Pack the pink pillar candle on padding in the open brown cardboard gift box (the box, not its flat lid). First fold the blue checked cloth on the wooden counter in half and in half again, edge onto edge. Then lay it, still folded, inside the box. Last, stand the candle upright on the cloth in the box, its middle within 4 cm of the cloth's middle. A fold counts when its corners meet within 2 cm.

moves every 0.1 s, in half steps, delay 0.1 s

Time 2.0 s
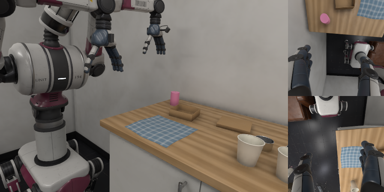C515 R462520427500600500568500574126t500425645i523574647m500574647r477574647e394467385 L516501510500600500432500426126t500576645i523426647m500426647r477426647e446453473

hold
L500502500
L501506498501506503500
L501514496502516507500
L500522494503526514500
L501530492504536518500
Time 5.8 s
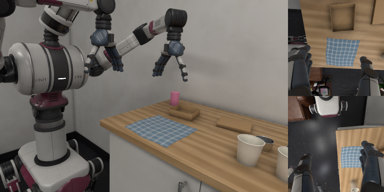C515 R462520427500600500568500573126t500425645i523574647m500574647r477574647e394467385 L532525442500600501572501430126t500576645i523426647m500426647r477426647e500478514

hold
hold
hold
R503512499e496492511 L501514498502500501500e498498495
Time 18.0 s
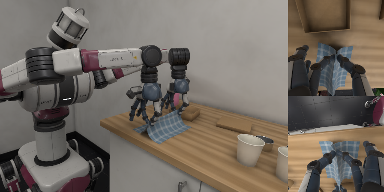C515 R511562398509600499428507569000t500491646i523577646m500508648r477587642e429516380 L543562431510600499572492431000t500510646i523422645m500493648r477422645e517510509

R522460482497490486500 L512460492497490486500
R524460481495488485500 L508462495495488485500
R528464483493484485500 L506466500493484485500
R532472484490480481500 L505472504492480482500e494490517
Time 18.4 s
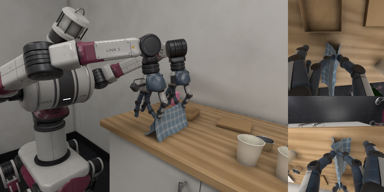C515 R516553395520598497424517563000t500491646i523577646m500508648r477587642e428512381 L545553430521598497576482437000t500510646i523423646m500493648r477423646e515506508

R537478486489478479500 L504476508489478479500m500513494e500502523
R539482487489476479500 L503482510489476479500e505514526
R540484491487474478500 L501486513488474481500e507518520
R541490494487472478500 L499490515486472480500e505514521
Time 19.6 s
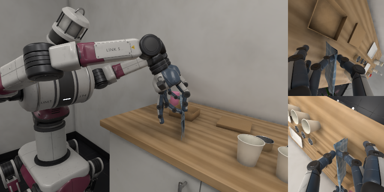C515 R536547392554584493418554517000t500491646i523577646m500508648r477587641e428513380 L545547436554584493582446482000t500510646i523423646m500494648r477423646e516510519

hold
L498500499
hold
hold
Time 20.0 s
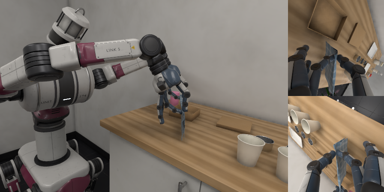C515 R536547392554584493418554518000t500491646i523577646m500508648r477587641e428513380 L545547436554584493582446482000t500510646i523423646m500494648r477423646e516510519

hold
hold
hold
hold
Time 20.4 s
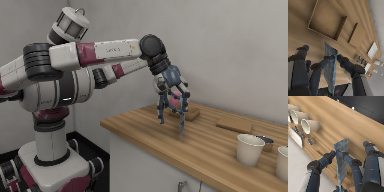C515 R536547392554584493418554518000t500491646i523577646m500508648r477587641e428513380 L545547436554584493582446482000t500510646i523423646m500494648r477423646e516510519

hold
hold
hold
hold
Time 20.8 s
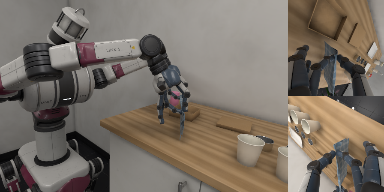C515 R536547392554584493418554518000t500491646i523577646m500508648r477587641e428513380 L545547436554584493582446482000t500510646i523423646m500494648r477423646e516510519

hold
hold
hold
hold
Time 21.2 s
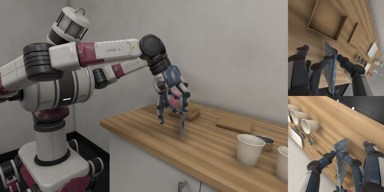C515 R536547392554584493418554518000t500491646i523577646m500508648r477587641e428513380 L545547436554584493582446482000t500510646i523423646m500494648r477423646e516510519

hold
hold
R482512504500500511500e501504498 L483512504501500509500
R463522507503500520500e502508494 L465522508503500520500
R459528508503500525500 L458528510503498525500
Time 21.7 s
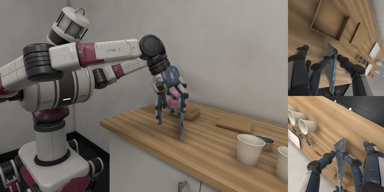C515 R534549392550586493415550518000t500491646i523577646m500508648r477587641e428514380 L543549437550586493584450482000t500510646i523423646m500494648r477423646e516510519

R459532506503500525500 L459530508503498525500
R460534509503500525500 L460534509503500525500
R463536507504500523500 L463538507504500523500
R465538508504500523500 L466540506504500523500
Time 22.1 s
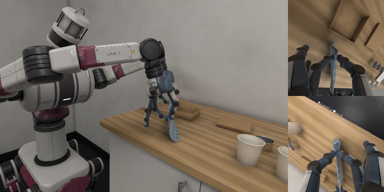C515 R525556394534594496408534519000t500491646i523577646m500508648r477587641e428515379 L533556439534594496592466481000t500510646i523423646m500494648r477423646e516512520

R463538507502500522500 L466538506502500522500
R465538508502500522500 L465538508502500522500
R466538506502500522500 L464536510503500520500
R467534507503500520500 L469534508503500520500e508524501
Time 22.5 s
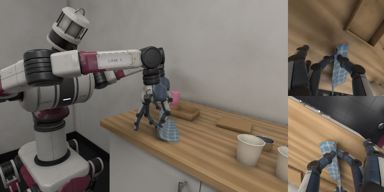C515 R517564396519598498404519520000t500491646i523577646m500508648r477587641e429517379 L525564440519598498596481481000t500510646i523423646m500494648r477423646e518515521

R470528506504500518500 L472528507501500520500e507524503
R473524505502500518500 L474524505502500518500e504514501
R474520505502500518500 L474520505503500516500
R483512504 L483512504
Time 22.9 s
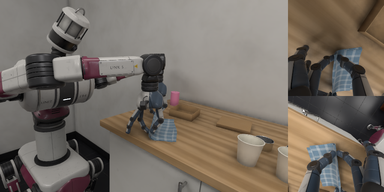C515 R510570397505600499402505520000t500491646i523577646m500508648r477587641e430520379 L519570442505600499598495480000t500510646i523423646m500494648r477423646e519519521

L496506500500500504500
hold
hold
hold
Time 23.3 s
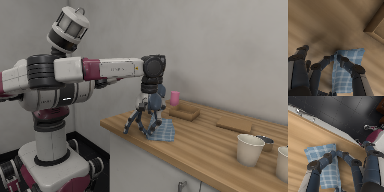C515 R509571397502600500402502520000t500491646i523577646m500508648r477587641e430521379 L518571442502600500598498480000t500510646i523423646m500493648r477423646e519519521

hold
hold
Ri500501499r500503498 Lt500491496i500499499r500499499
Rt500502498i500508496m500494496r500504497 Lt500497497i500492496m500505496r500492496
Rt500492499i500516491m500506498r500511492 Lt500507499i500483490m500492499r500483490
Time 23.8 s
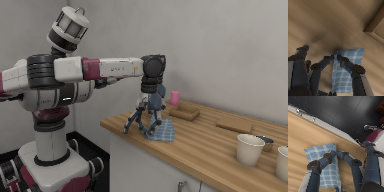C515 R509571397502600500402502520000t500491646i523578645m500508648r477587641e430521379 L518571442502600500598498480000t500510646i523423645m500493648r477423645e519519521

Rt500486499i500518489m500514498 Lt500514499i500477485m500485499r500477485
Rt500485499i500515490m500516499 Lt500515500m500484500
Rt500489500i500512491m500511500 Lt500510500i500489492m500489500r500489492
Rt500495500r500504496
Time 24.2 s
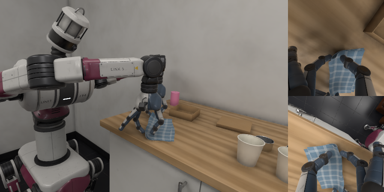C515 R509571397502600500402502520024t500479645i523597634m500520646r477597634e430521379 L518571442502600500598498480024t500522645i523400631m500480647r477400631e519519521

Rr500504496
hold
Rr500507494
hold
Rr500504496
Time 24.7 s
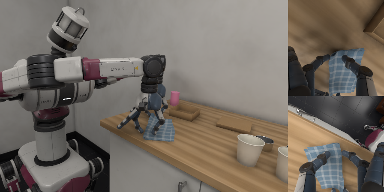C515 R509571397502600500402502520029t500476645i523602630m500523646r477599632e430521379 L518571442502600500598498480029t500524645i523397629m500477646r477397629e519519521

Rr500501498
R500494500t500494500m500505500e503504499 L500494500t500505500m500495500
R500472500t500493500m500507500r500501499 L500472500t500507500m500494500
R497452501500500496500r500501500 L503452499500498500500t500506500
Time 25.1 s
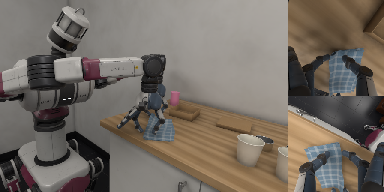C515 R509570397502600500402502520033t500474645i523602630m500525646r477602629e430521379 L518570442502600500598498480033t500526645i523397629m500475646r477397629e519519521

R493442506500508494500m500503500r500500501 L508444495502492501500
R488452508503520497500r500500501 L518452487506482500500
R482470513509540499500 L534470477513460500500
R477486521515556499500e483488472 L546486468517442500500
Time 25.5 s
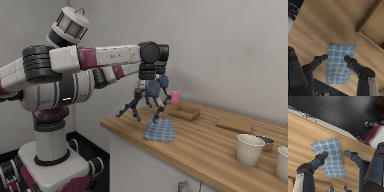C515 R507559399505600501405505531042t500469645i523602630m500529646r477602629e428515379 L521559440501600503600499491042t500531645i523397629m500471646r477397629e518514518

R477490528516564497500r500501499e479494466 L547492460518434503500
R483494534515566495500 L542496456518432504500
R492496538512566492500 L535498451518432504500
R498496540512566492500 L527496450517434506500
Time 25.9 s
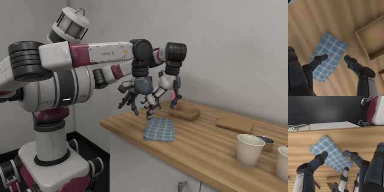C515 R503558405511599508430502571042t500469645i523602630m500529646r477601631e424513373 L530558432493599516592500539042t500531645i523397629m500471646r477397629e517510502

R505496543511568489500e489482500 L518498451514434509500
R515496540509568486500e495480509 L513498454513434511500
R523496536506566485500e502476522 L505498459512434513500
R529496532503566486500e508476535 L497498463510434514500
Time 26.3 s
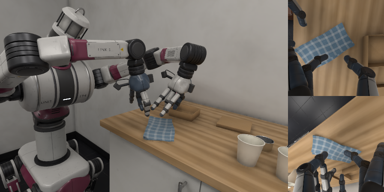C515 R505557414524597506473501596042t500469645i523602630m500529646r477601631e421508373 L533557422476595519562500578042t500531645i523397629m500471646r477397629e514510484

R536496530503566486500e513478545 L493498467507434515500
R536496524503560486500e514480548 L490496475505440515500
R520496514502536490500e510486531 L492498486504464508500
R507498505e503496510 Le499496502
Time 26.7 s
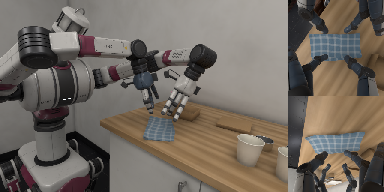C515 R512556419533594494518500598042t500469645i523602630m500529646r477601631e424503382 L531556415459591509521500598042t500531645i523397629m500471646r477397629e513514476

L501502498
hold
hold
R501506498 L500504500
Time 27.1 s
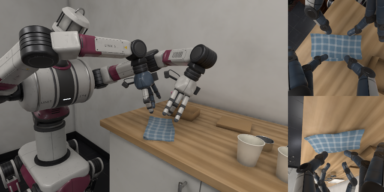C515 R513556420534594494520500598042t500469645i523602630m500529646r477601631e424503383 L531556415459591509520499598042t500531645i523397629m500471646r477397629e513513476

R500528500499498502500 L501526503500498500500
R500548504499496502500 L501548509500494500500
R502558507500494500500 L502558511500494500500
R500554504501494498500 L504556508500496500500
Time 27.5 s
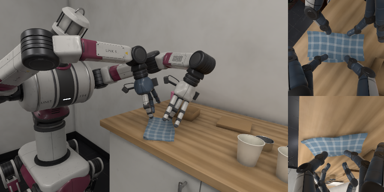C515 R513563420533594494518500598042t500469645i523602630m500529646r477601631e425504383 L531563416459591508517499599042t500531645i523397629m500471646r477397629e514515479

R499544502 L500546504
R499534502e508518495 L499534502498498499500
R499526502 L500524500
R501518498 L500518500
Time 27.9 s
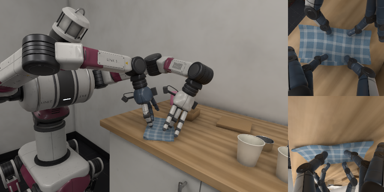C515 R513572421534594495516500599042t500469645i523602630m500529646r477601631e426508381 L532572417459591507515500599042t500531645i523397629m500471646r477397629e517518482

R501508498
hold
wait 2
R500502500
hold
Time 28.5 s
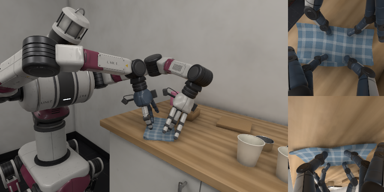C515 R513574421534594495516500599042t500469645i523602630m500529646r477601631e427509381 L532574417459591507515500599042t500531645i523397629m500471646r477397629e517519483

R500502500
hold
hold
L500502500
L500504500
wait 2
Rt500505500m500496500 Lt500495500m500505500
hold
Rm500496500
Rt500505500m500496500 Lt500495500m500505500
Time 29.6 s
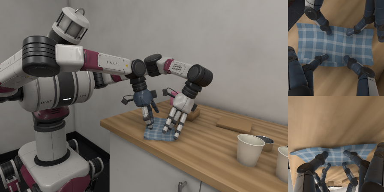C515 R513574421534594495516500599038t500471645i523602630m500527646r477601631e427509381 L531574417459591507515500599038t500529645i523397629m500474646r477397629e517519482

Rt500505500m500496500 Lt500495500m500505500
Rt500505500m500496500 Lt500495500
Rt500505500m500496500 Lt500494500m500505500
Rt500505500m500496500 Lt500494500m500505500
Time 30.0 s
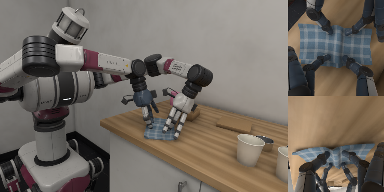C515 R513574421534594495516500599029t500476645i523602630m500522646r477601631e427509381 L531574417459591507515500599029t500526645i523397629m500479646r477397629e517519482

Rt500505500m500496500
Rt500505500m500496500 L501504498t500494499m500505500
Rt500505500m500496500 Lt500494499m500505500
Rt500505500m500496500 Lt500494499m500505500
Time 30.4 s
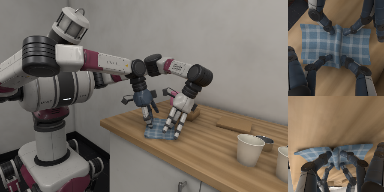C515 R513574421534594495516500599021t500480645i523602630m500518646r477601631e427509381 L531574417459591507515500599021t500522645i523397629m500484646r477397629e517519482

Rt500505500m500496500 Lt500495500m500505500
Rt500505500m500496500 Lt500495500m500505500
Rt500505500m500496500 Lt500495500m500505500
Rt500505500m500496500 Lt500495500m500505500
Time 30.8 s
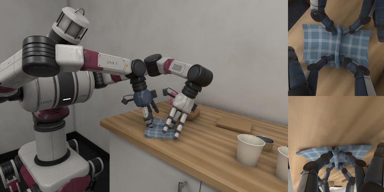C515 R513574421534594495516500599011t500485645i523602630m500514646r477601631e427509381 L532574417459591507515500599010t500517645i523397629m500489647r477397629e517519482

Rt500505500m500495500 Lt500495500m500505500
Rt500505500m500495500 Lt500495500m500505500
Rt500505500m500495500 Lt500495500m500506500
Rt500505500m500494500 Lt500494500m500506500
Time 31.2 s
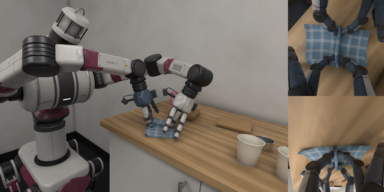C515 R513574421534594495516500599002t500490645i523602630m500509647r477601631e427509381 L532574417459591507515500599002t500513646i523397629m500494647r477397629e517519482

Rt500506499m500493499 Lt500493499m500506499
Rt500501499m500495499 Lt500495498m500507497
Rt500506497m500491496r500501499 Lt500491496i500503502m500513494r500503502
Rt500509496i500497503m500486494r500498502 Lt500489495i500507506m500515493r500507506
Rt500510496i500493506m500486494r500494505 Lt500489496
Ri500492506r500492506 Li500506505r500506505
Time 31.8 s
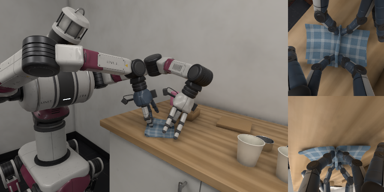C515 R513574421534594495516500599000t500490646i523602630m500509648r477600631e427509381 L532573417459591507515500599001t500513646i523400632m500495648r477400632e517519482

R500496500i500493506r500492506 L500500500i500506505r500506505
R500486500i500494505r500493505 L500488500i500507505r500507505
R500474500t500509497i500493504m500488495r500493504 L500476500
R500468500i500496503r500495503 L500468500t500491497i500502502m500512495r500502502
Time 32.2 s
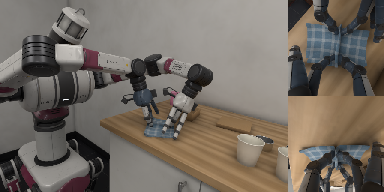C515 R513573421534594495516500599000t500491646i523594637m500509648r477592638e426509381 L532573417459591507515500599001t500513646i523407638m500495648r477407638e517518482

R498478499i500499500r500496502 L500476500t500493497i500497498m500510496r500497498
R500492500m500487494r500495502 Li500494496r500494496
Rt500509496r500495502 Li500495496r500495496
Ri500503498r500495502 Li500496497r500496497
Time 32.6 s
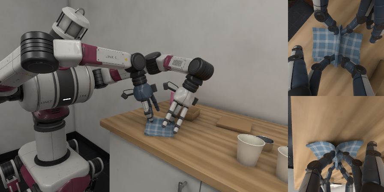C515 R513568421534594495516500599000t500491646i523587641m500509648r477585641e425506382 L532568417459591506515500599001t500513646i523409639m500494648r477409639e516516482

Rm500486494r500497502
R502494507r500497502 L502492507i500496497
R505480521501500498500i500503498 L503478520501500498500r500497497
R504468534500500494500r500498501 L504468534500500494500
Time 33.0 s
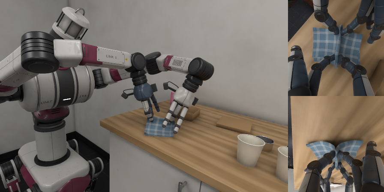C515 R513567421534594495516500599000t500491646i523587641m500509648r477581644e426506382 L532567417459591507515500599001t500513646i523407637m500494648r477407637e516516482

R503464537500500489500r500498501e499486515 L505464538502500490500
R503466537501500485500e496486509 L503466537503500486500
R506470536504500482500i500502499e492482505 L506468536504500482500
R505470538505500481500 L505466538505500481500e493474540
